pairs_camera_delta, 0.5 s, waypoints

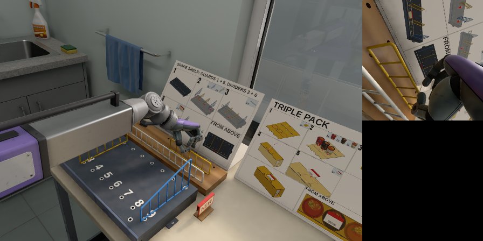R 39 104 885, 35 93 12, 68 -34 65, 1, tips 18 34 104, 19 62 104, 6 36 87, -9 31 79, -18 32 70. Base. Camera 1474, 8 -85 -53

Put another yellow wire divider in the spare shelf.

position x=-3 y=+15 z=+10 grip=-1 thumb thumb_x=+0 thumb_y=+5 thumb_z=+0 index index_x=+0 index_y=-2 index_z=-1 middle middle_x=+0 middle_y=+0 middle_z=+1 ring ring_x=+0 ring_y=+0 ring_z=-1 little little_x=+0 little_y=+0 little_z=+0 | base forward=+0 left=+0 turn_left=+0.0
